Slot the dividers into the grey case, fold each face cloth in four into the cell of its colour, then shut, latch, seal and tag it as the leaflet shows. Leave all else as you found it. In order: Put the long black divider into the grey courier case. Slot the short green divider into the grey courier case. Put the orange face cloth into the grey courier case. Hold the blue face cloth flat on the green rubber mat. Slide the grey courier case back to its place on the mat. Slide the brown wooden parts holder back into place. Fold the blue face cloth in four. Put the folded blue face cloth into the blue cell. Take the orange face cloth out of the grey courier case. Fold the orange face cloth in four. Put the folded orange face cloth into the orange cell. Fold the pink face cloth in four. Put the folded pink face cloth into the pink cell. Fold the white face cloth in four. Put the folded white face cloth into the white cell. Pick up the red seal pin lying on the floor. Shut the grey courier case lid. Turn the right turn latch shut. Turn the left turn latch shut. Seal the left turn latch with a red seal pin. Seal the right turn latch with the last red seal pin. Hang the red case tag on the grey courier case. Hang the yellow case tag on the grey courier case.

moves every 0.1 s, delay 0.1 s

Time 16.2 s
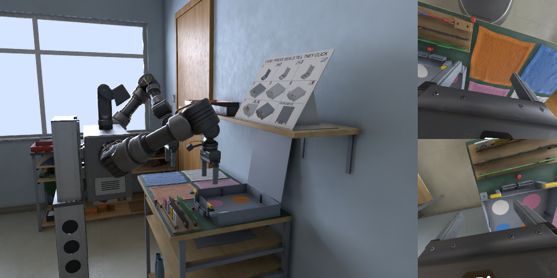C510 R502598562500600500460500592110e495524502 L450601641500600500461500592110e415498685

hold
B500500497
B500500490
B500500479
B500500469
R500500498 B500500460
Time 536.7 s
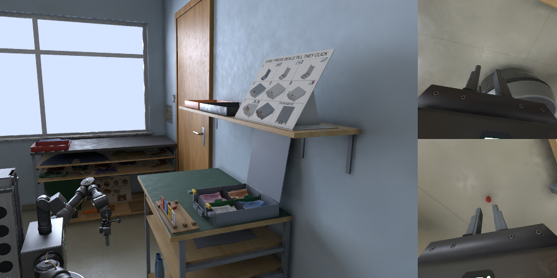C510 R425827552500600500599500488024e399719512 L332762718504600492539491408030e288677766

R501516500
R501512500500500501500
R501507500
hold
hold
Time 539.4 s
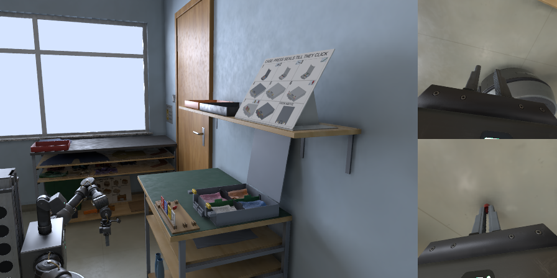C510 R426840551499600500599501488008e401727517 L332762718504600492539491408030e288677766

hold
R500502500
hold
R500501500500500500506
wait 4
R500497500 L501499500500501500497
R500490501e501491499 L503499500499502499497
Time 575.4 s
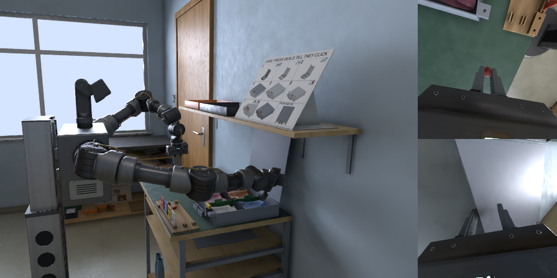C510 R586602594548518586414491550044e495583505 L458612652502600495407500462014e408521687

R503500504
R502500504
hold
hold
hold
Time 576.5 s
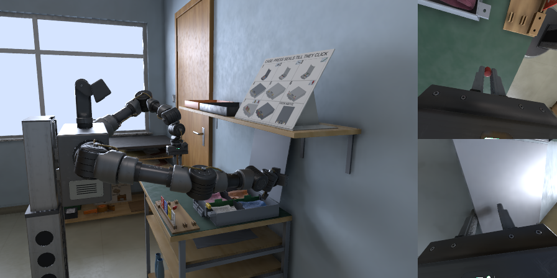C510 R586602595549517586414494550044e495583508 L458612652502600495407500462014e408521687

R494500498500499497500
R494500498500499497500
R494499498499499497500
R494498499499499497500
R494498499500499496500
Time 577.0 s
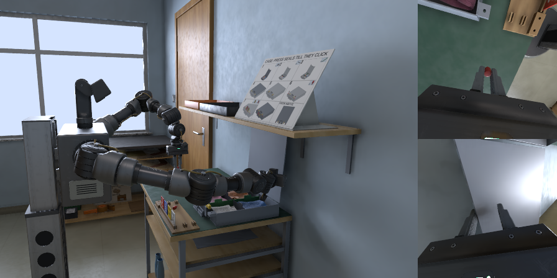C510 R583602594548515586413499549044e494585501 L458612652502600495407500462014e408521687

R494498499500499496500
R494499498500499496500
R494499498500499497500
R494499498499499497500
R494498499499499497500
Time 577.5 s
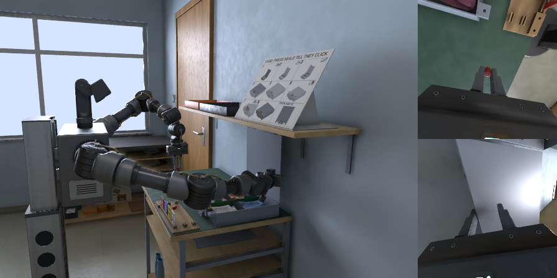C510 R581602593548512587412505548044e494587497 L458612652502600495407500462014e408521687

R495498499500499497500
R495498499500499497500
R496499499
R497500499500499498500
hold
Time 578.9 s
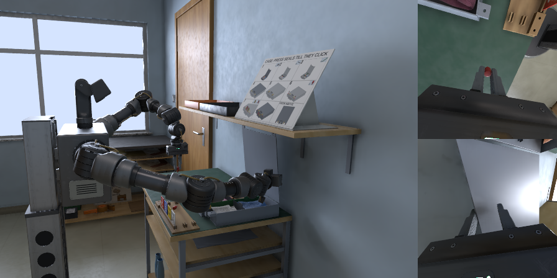C510 R578601592547510588412509546044e493588494 L458612652502600495407500462014e408521687

R494493497500499497500
R491490497500498495500e499495487
R489487495500497494500
R487487495499497494500
R486487494499497494500
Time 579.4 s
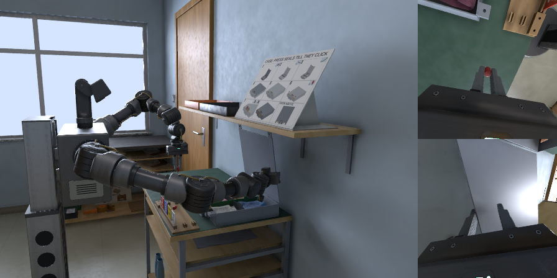C510 R575598591545507589411514544044e493587489 L458612652502600495407500462014e408521687

R485488495499497494500
R486488495499496495500
R486488495498496495500
R485487494498496494500
R485489494498496494500
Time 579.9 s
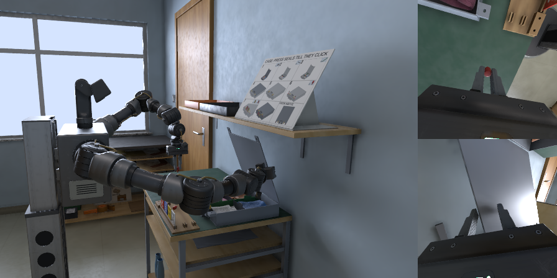C510 R568591588541505591411524538044e492585481 L458612652502600495407500462014e408521687

R484490494498496495500
R484491494498496495500
R483491494498496495500
R483491493497496494500
R483493493497495494500
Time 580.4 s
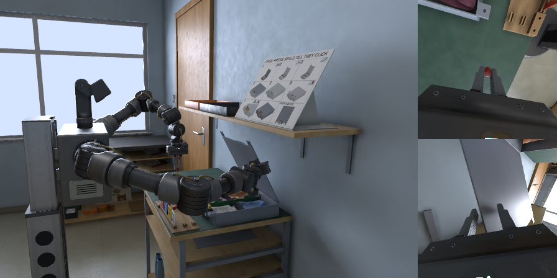C510 R559586584534505594412535530044e490581472 L458612652502600495407500462014e408521687

R483495493497495493500
R483498493497495493500
R483500493497495493500
R482502493497495492500
R482503493496496492500
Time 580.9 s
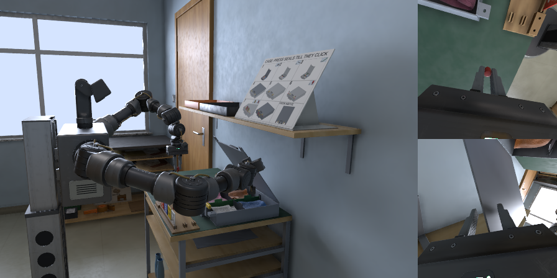C510 R550585580527507596415548520044e488579465 L458612652502600495407500462014e408521687

R484504493496496493500e496495489
R486503494497496494500e496494490
R490503496498497496500
R494501498499498497500
hold
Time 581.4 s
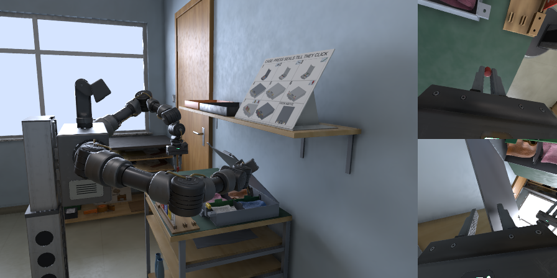C510 R543587577522509597419558513044e486577461 L458612652502600495407500462014e408521687

hold
hold
R499501499500500499481
R497502499500499498500
R495505497499498496500
R494507495499497494500
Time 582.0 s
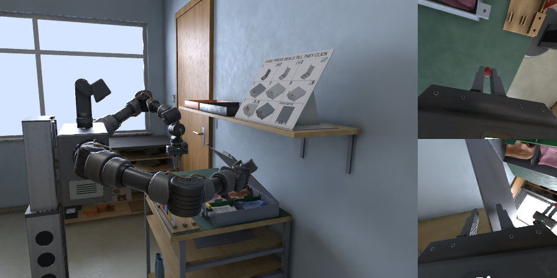C510 R542587577521509597421560511033e486577460 L458612652502600495407500462014e408521687

R492510494498496492500
R491512494498496490500
R490513494498496490500
R489513495497495490500
R489512495498495490500
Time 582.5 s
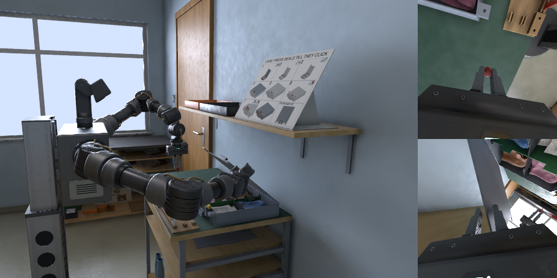C510 R537593574515510598431572503025e484579457 L458612652502600495407500462014e408521687

R489513495498496490500
R488515495498496491500
R488514495498496491500
R488513495499496491500
R489513496499496491500
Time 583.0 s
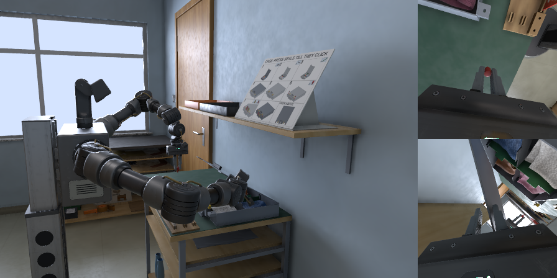C510 R532600572510511599443582496025e482580455 L458612652502600495407500462014e408521687

R490515496499495491500
R490516496499495491500
R491515496499496491500
R491515496500496491500
R491516496500496492500
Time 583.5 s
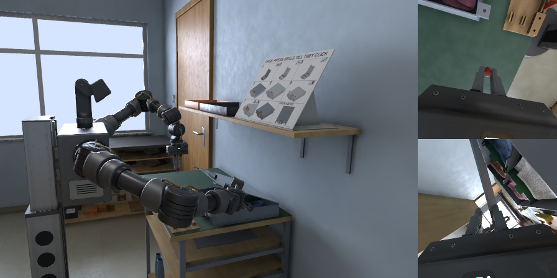C510 R526608569504512599460591491025e481583453 L458612652502600495407500462014e408521687

R492517497500496492500
R493515497500497492500
R494516497500497492500e500503501
R495517497501497492500e500504502
R496517497501497492500
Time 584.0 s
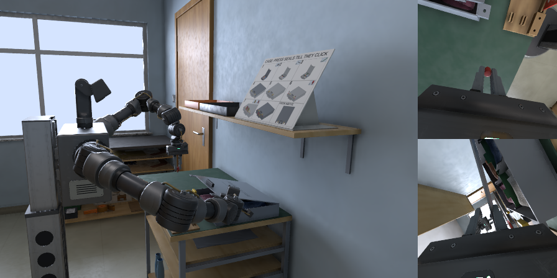C510 R523617568499511599475596489025e480586454 L458612652502600495407500462014e408521687

R496517497501498492500
R496516497501498492500
R496515498501498493500
R497513499501498495500
R498509500501498496500
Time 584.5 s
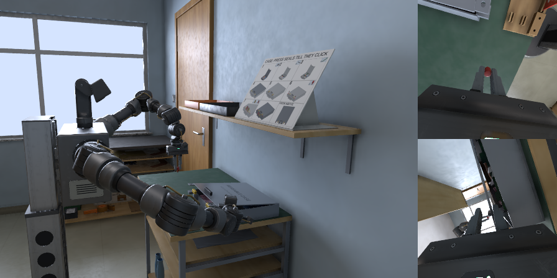C510 R521625566497510599487599490025e480589454 L458612652502600495407500462014e408521687

R499505500501499498500
R499502500
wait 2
R500500499
R500500498
R500500497
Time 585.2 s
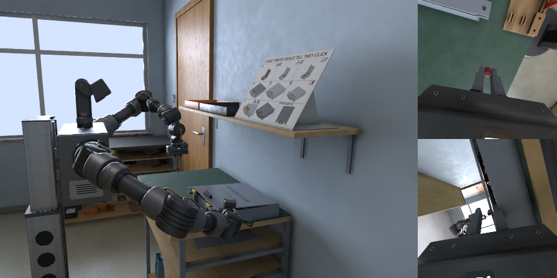C510 R521628566496508600491599491025e480591455 L458612652502600495407500462014e408521687

R500500495
R500500493
R500501491
R500501491
R500501491
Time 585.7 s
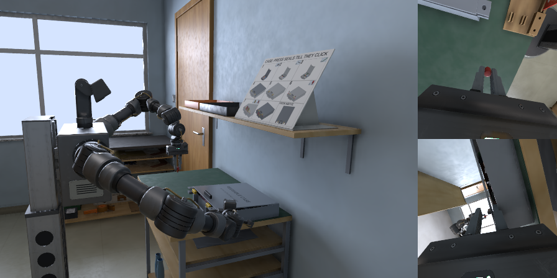C510 R521628564496508600491599492025e479591454 L458612652502600495407500462014e408521688

R501502491
R501502491
R501502491
R501503490499500500500
R500502492
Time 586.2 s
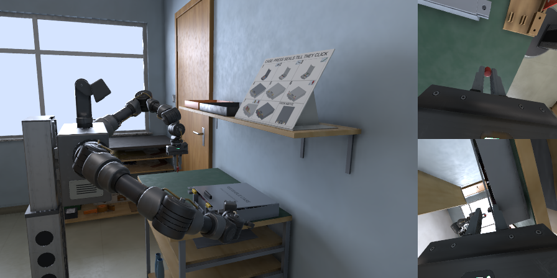C510 R521628560496508600491599492025e478590452 L458612652502600495407500462014e408521687

R500500494
R499499497
R500500499 L499500501
R500500500
hold
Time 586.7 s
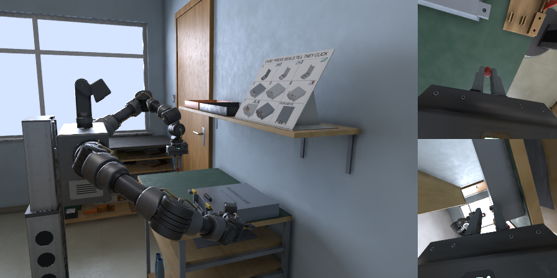C510 R521628558496509600491599491025e477590451 L458612652502600495407500462014e408521688

hold
R500498499499500499500
R499497498496500498500
R498495497493499497500
R498492497490499496500
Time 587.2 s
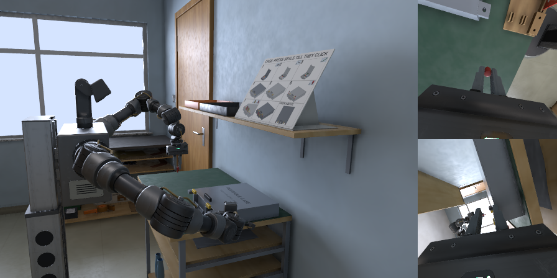C510 R521628557496512599493599487025e477588450 L458612652502600495407500462014e407521688

R498490497487499496500
R496489497484499496500
R495490499484500499500
R495492502485502503500
R495494504485504507500
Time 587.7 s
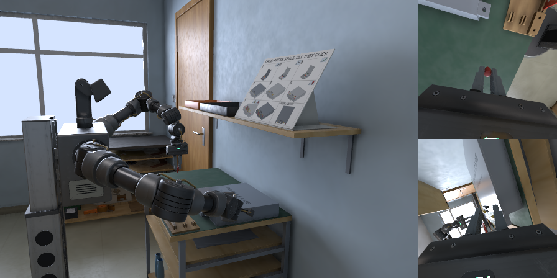C510 R519623557496536593498593464025e478576447 L458612652502600495407500462014e407521688

R494495506486505508500e508479507
R493495508486506509500
R493495508486506509500
R493495507486506510500
R493495507486506510500
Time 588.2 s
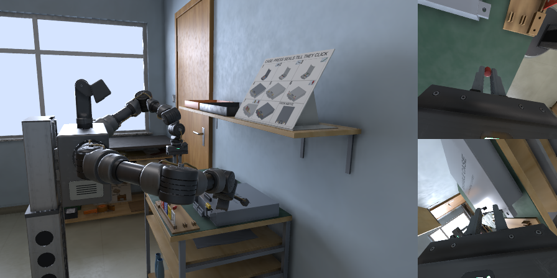C510 R515620560497560580478578441025e482564452 L458612652502600495407500462014e407521688

R493495507486506509500
R492495507487506509500 L500500500
R492495507487506509500
R493494506486507509500
R493496506486508508500
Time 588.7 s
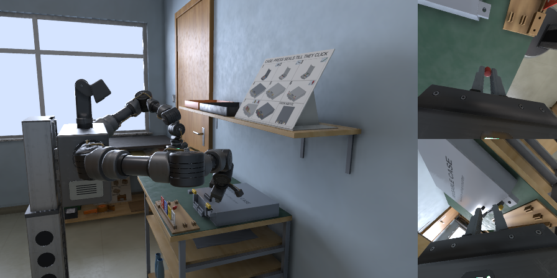C510 R512618563494577564459556428025e488555463 L458612652502600495407500462014e407521688

R493498506487509507500
R493502506488510505500
R494504506488512504500
R494506506488513503500
R494506506489513503500
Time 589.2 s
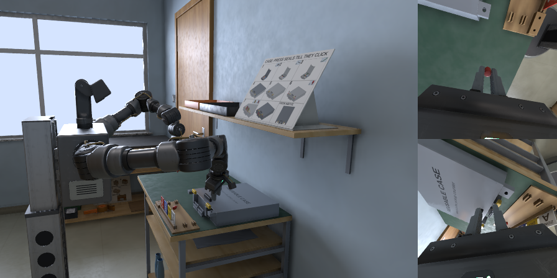C510 R509618566497588548442537428025e491549473 L458612652502600495407500462014e407521688

R493506505489513503500
R493505505489513503500e504486530
R493505505488513502500e504487532
R494505505488513502500e503489533
R493506506489513503500
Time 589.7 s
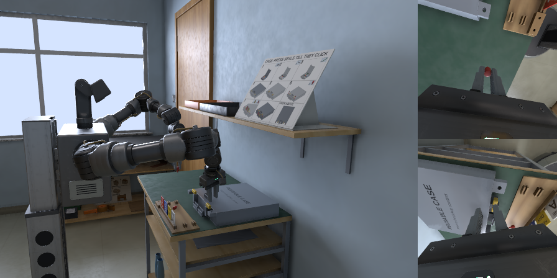C510 R505622569502596527423519439025e494543491 L458612652502600495407500462014e407521688

R493505505489513503500
R493505505488513503500e499489536
R493505505488513502500e497486536
R493504505490511502500e496488533
R494503504492510502500e495489528
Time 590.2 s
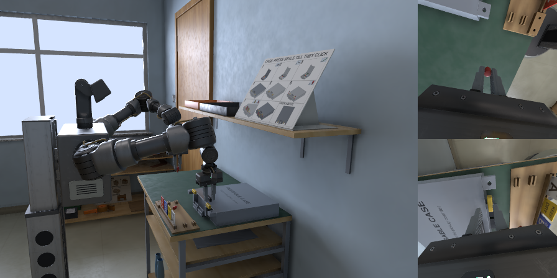C510 R501624572502600507410504456025e493538509 L458612652502600495407500462014e407521688

R496502502494507502500e495491521
R498501501496504501500e496493513
hold
hold
hold
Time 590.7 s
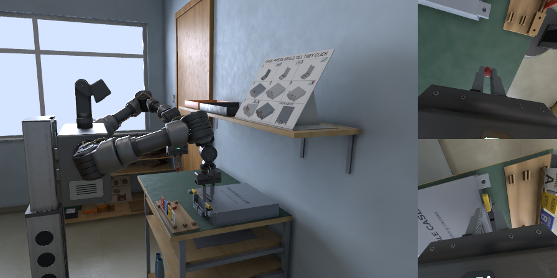C510 R500625572500600500407500463025e491535515 L458612652502600495407500462014e407521688

R500501500
R500502500
R499505500
R499507500
R499509499500501500500
R500510499
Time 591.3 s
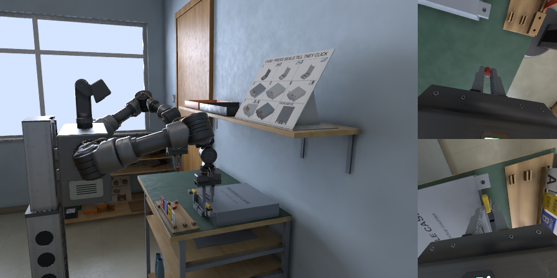C510 R500628572500600500407500463025e492537515 L458612652502600495407500462014e407521688

R500509499
R500508500
R499506500
R499503500
R500501500
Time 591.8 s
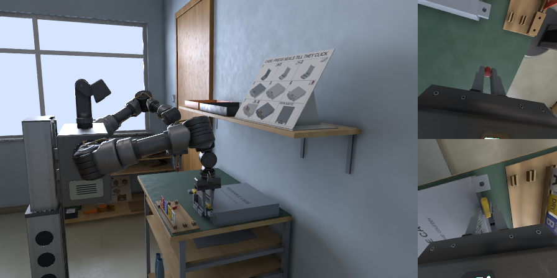C510 R500632572500600500407500464025e492539515 L458612652502600495407500462014e407521688

hold
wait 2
R499500500500500500496
hold
hold
R500499500500500500496
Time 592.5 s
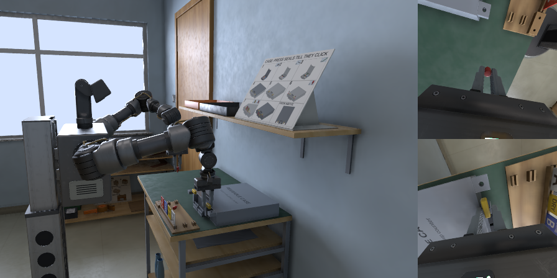C510 R500632572500600500407500464021e492539515 L458612652502600495407500462014e407521688

hold
R500500500500500500496
hold
R500500499500500500497
hold
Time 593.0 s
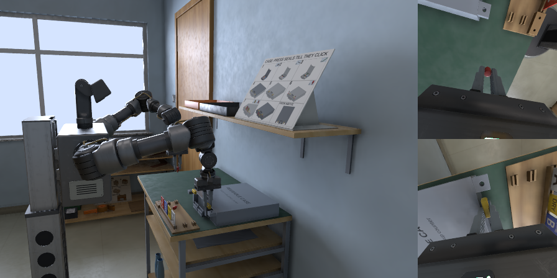C510 R500632572500600500407500463012e492539515 L458612652502600495407500462014e407521688

R499500499500500500497
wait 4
R499500499500499500500
R499500499500497500500
R499500499500493500500
R499500499500489500500
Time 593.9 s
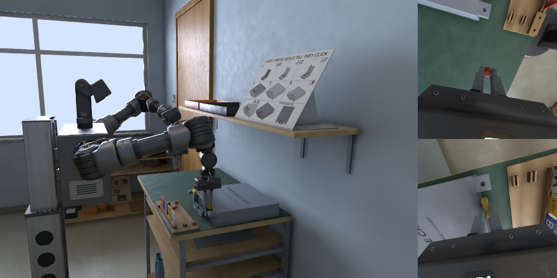C510 R500632572500600500409500459012e492539515 L458612652502600495407500462014e407521688

R500500499499485500500
R500500499499483500500
R500500499500483500500
R500500499500483500500e498494502
R500500499500482500500
